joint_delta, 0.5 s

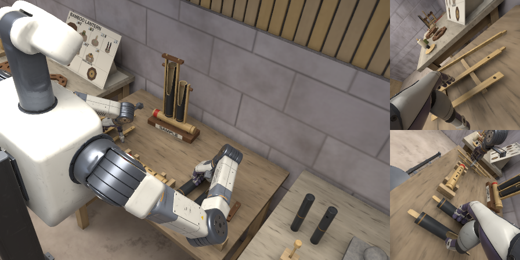R joints 33 27 -36 74 65 -78 -67, 538 -181 89, -1 -15 -99, 5 99 -15, 50, tips 14 14 124, 21 79 125, 4 80 125, -12 80 122, -28 82 109. L joints 45 36 -75 75 30 -95 134, 529 332 49, 0 0 -100, -1 -100 0, 96, tips 15 12 123, 21 -106 124, 4 -106 125, -12 -104 122, -27 -98 105. Torso joints 786. Base. Camera -249 -607 1133, 64 41 -65, 61 -79 10

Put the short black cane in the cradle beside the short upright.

R489490501446503533456500t500500500i500500500m500500500r500500500 L500500500500500500500468t500476501i500520501m500520500r500518500l500518504 B500500500
